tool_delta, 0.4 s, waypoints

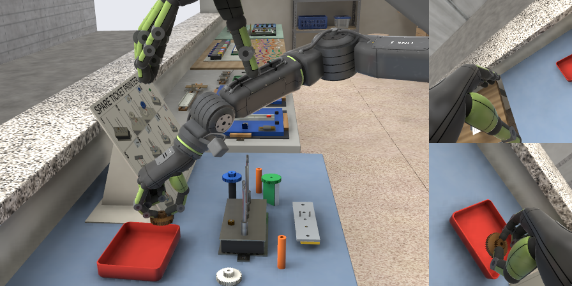R -115 438 831, -4 100 4, -96 -3 -28, 4, tips 18 32 107, 18 59 108, 6 44 63, -10 41 56, -22 41 51. L -19 103 554, 0 100 0, 100 0 -5, 96, tips 15 12 123, 21 -106 124, 4 -106 125, -13 -107 122, -28 -104 102. Base. Camera 513, -1 33 94, 100 3 0

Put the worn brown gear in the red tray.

R500543533499500500496t500506498i501493496m500500500r500502499l500501499 L499499501500500500500 B500500500
